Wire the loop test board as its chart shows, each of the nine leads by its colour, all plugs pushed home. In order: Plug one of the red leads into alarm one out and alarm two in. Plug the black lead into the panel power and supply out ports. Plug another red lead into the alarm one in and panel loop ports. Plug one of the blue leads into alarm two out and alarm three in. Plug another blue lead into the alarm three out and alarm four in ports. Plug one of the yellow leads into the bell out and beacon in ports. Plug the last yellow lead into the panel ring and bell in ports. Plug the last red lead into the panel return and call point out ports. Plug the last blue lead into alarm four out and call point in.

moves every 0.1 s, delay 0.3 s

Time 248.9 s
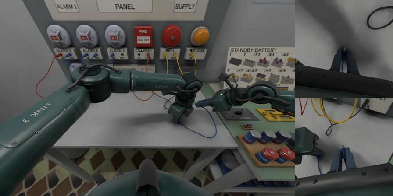C540 R562585339450571550571500570011e633542251 L536601325497600504580500560015e464536307 E500540

L501500500504531501500
L501500501504531500500
L501499501505531500500
L501499500505531499500
L501500500505531498500
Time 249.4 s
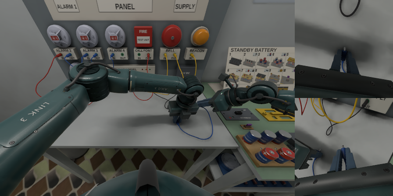C540 R562585339450571550571500570011e632542251 L537601325500599512600500503015e463535307 E500540

L500500500505531498500
L500500499505529497500
L500500499505526496500
L500501500508519494500
L499502500511509490500
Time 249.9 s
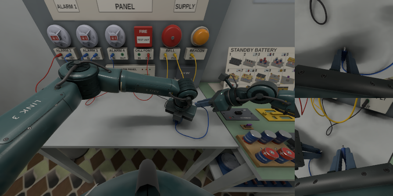C540 R562585339450571550571500570011e633542250 L537601325512597519585500447015e457534308 E500540

L499502500515502486503
L498501500518500482500
L498502499517500482500
L499502498514500485500
L500503497508500492500
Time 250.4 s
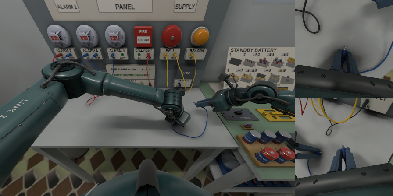C540 R562585339450571550571500570011e633543251 L537601325535587535570501429018e446535310 E500540

L500503498503500497500
hold
hold
L500503499498500501491
L500503499499500501491
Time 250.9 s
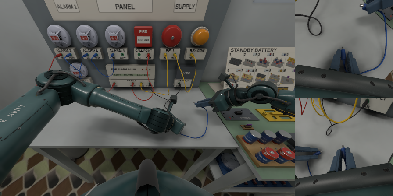C540 R562585339450571550571500570011e633542251 L537600324551570550570500428018e437541310 E500540

L500503500499499501483
hold
L499503501
hold
hold
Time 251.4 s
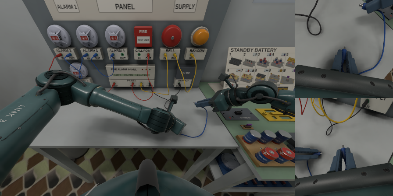C540 R562585339450571550571500570011e633543251 L537600324551570550570500428012e437541310 E500540

R500498501 L499498501
R500495500 L498492501
R497490498500502500500 L495482501500498500500
R492485496500505500500 L489474502500495500500e491481499
R483479493500510500500 L478471504500490500500e487478497
R475475489500514499500e498495513 L466471505500485500500e479481496
R470473487500517499500e493490523 L458471505500482500500e476482494
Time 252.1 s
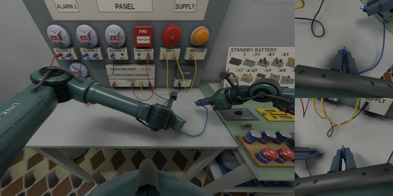C540 R561582339452571551573500568011e633542250 L535595324550571551571500430012e436539310 E500540

R467470487500520500500 L454470506500480500500e476479492
R468472487499520501500 L454472508500480500500e474482491
R468471490499519501500 L454471511500481500500e473483489
R470471499500516500500 L458471516500484501500e474484488
R474473508500513500500 L463471522500487501500e476485487
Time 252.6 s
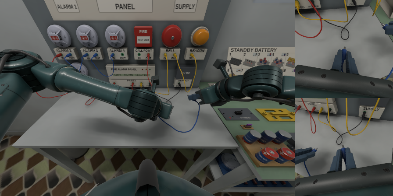C540 R546567332470571564590499543011e629538260 L514578327533570563589499455012e425527307 E500540

R477474517500510500500 L467470529500490500500e476487486
R478474522500507500500 L470470533501492500500
R478474525500506500500 L470470535501493500500
R479474525500506500500 L471470534500493500500
R479474525500507500500 L471470534500493500500
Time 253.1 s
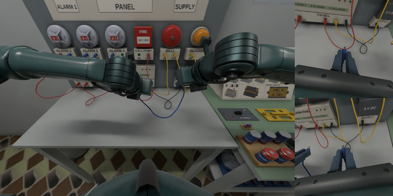C540 R531552336487571569598500519011e613527284 L493562339516570569598500479012e411519300 E500540

R480474525501507500500 L471470534501493500500
R480475525501507500500 L471471534501494500500
R480476525501506500500 L472472533501494500500
R483483526501505500500 L477479533501494500500e502493498
R488491527500504500500 L483489532500496500500
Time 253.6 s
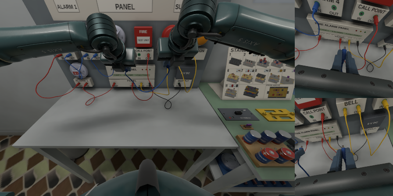C540 R520538350496571570600500506011e595518296 L477546358506570571600500492012e403516295 E500540

R495501527 L492500530
R498508526 L497508527501499500500
R500509520 L499509519
R500506512 L500506512
R500503505 L500502506
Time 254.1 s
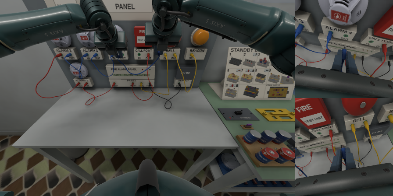C540 R513532364501571570600499499011e580514301 L468539376501570571600500499012e405514295 E500540

hold
hold
hold
L500501504
L500501508
L500501510
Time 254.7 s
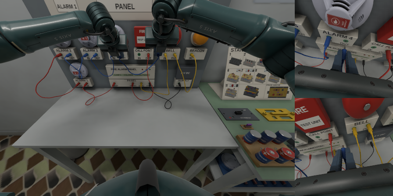C540 R513534369501571570600500499011e579516302 L468541380501569572600500499012e407516297 E500540

L500500510
L500500509
L500500508
L500500508500500501500
L500500509
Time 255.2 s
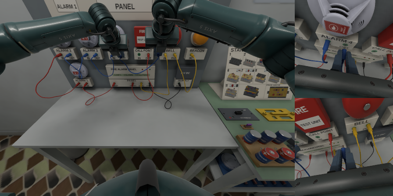C540 R513534369501571570600500499011e579516302 L468542384501569572600500499012e409517299 E500540

L500500510
L500500511
L500500509
hold
hold
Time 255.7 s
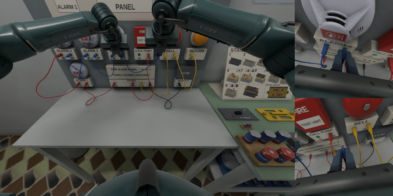C540 R513534369501571571600500499011e579516303 L468542388500571571600500499012e412517300 E500540

L500500504
L500500501502500499516
hold
hold
hold
L500500499
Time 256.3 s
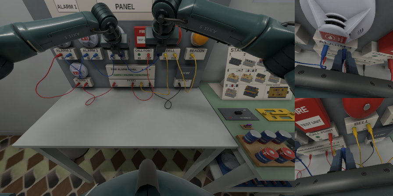C540 R513534369501571570600500499011e579516302 L468541388501570571600500499015e412517300 E500540

L500497496
L499493491
L499487485
R499500500 L497482479
R493500501 L492483473
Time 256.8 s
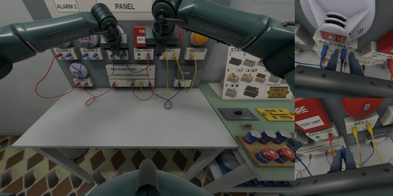C540 R513534369501571570600500499011e579516302 L468541387501570572600500499028e411517300 E500540

R485501503 L485485469
R474502506 L477489466499500500500e471494478
R465504508 L471492464
R461506510 L470495465498500500500
R463507513501500501500 L472496468
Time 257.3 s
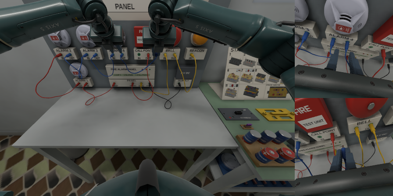C540 R510535370501571570600500499011e576516303 L464533375501569572600500499028e403513294 E500540

R474508515 L480497476
R484509516 L488498485
R493508514 L494499493
R498506510
R500503505
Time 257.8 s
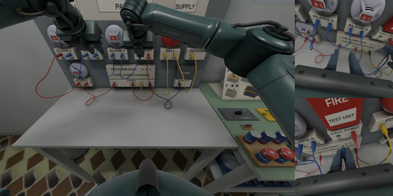C540 R492538376501571571600500499011e557517306 L450530357501570571600500499028e388514281 E500540

hold
hold
hold
R501500504
R501501509
R500501511
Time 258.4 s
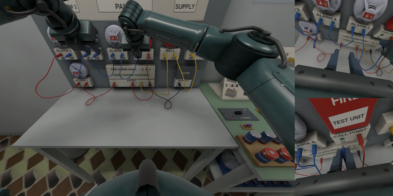C540 R489541381500571571600500499011e553519306 L448529356501571571600500499028e387514280 E500540

R500501511
R500500509
R500500508
R500500508
R500500510
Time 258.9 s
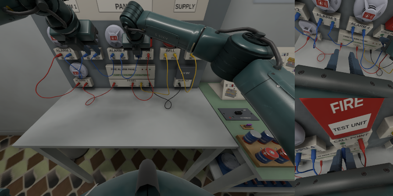C540 R490541385500571571600500499011e551519306 L448529356501571571600500499028e387514280 E500540

R500500511
R500500511
R500500508
hold
hold
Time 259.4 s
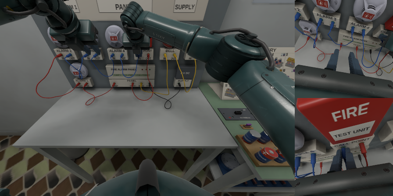C540 R490541388501572570600500499011e548520307 L448529356501570571600500499028e387514280 E500540

R500500504
R500500501502500500517
hold
R500500500
hold
R500499499 L499500499
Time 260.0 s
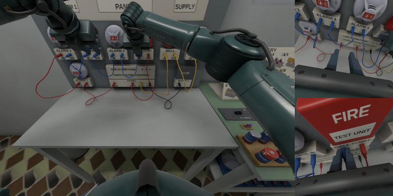C540 R490541388501571570600500499016e548520306 L448529356501571571600500499028e387514280 E500540

R500496495 L493500497500502500500
R500491490 L484500494500504500500
R501485482500499500500 L472500488499508500500
R505482475500497500500 L462500484499511500500
R513484469500494500500 L456500482500512500500
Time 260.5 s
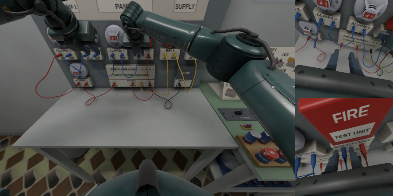C540 R490540388501571571600500499028e549519306 L447529355502571571600500498028e385515278 E500540

R522489465500490500500 L453500481500513500500
R529495462499487500500 L455500481500512500500
R534499460499484500500 L458500483500511500500
R536501460499483500500e563507483 L469500488500509500500
R537501460499483500500 L480501492499506500500
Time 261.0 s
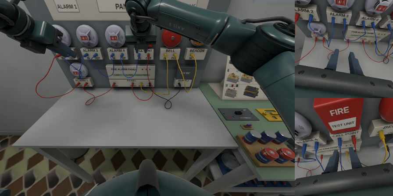C540 R495533373494570571600500508028e564515305 L426529347515571569598500478028e372525261 E500540

R536500459499483500500 L491500496
R537500459499483500500 L497500499
R537500459499483500500
R536501459499483500500
R535500461499484500500
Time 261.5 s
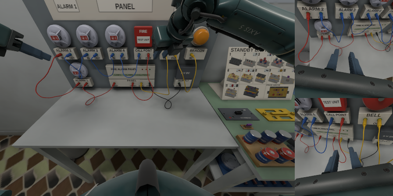C540 R514532351473570566592500538028e597520295 L411529341525571566594500465028e367531249 E500540

R532500464499485500500
R525500472499488500500
R516500482500492500500
R507500491500495500500
R502501497
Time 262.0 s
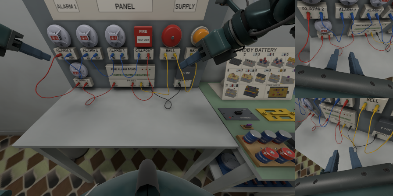C540 R533532329455570555577500564028e621528275 L411529341525571566594500465028e367531249 E500540

hold
hold
hold
hold
hold
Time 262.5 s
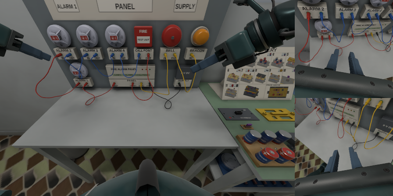C540 R538532324450570551571500570028e625531269 L411529341525571566594500465028e367531249 E500540

hold
hold
hold
hold
hold
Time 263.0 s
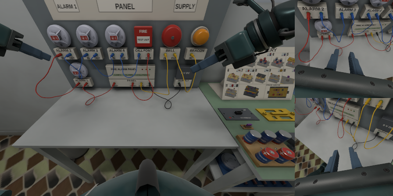C540 R538532324450570551571500570028e625531269 L411529341525571566594500465028e367531249 E500540

hold
hold
hold
hold
hold
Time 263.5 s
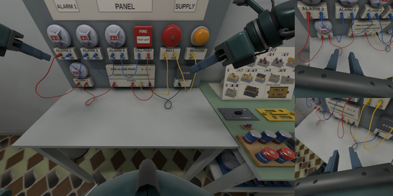C540 R538532324450570551571500570028e625531269 L411529341525571566594500465028e367531249 E500540

done
